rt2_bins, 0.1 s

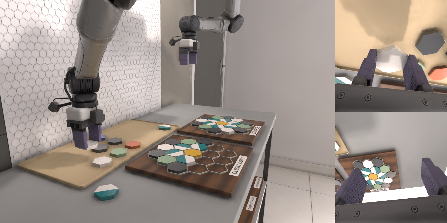R 230 -231 266, 0 0 -100, 0 -100 0, 94. L 267 397 66, 0 0 -100, 7 -100 0, 47. Base. Camera -243 872 309, 46 -86 -23, -88 -47 0

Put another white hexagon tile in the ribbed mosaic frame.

0 128 128 128 128 128 128 0 113 117 128 128 128 127 154 128 128 128
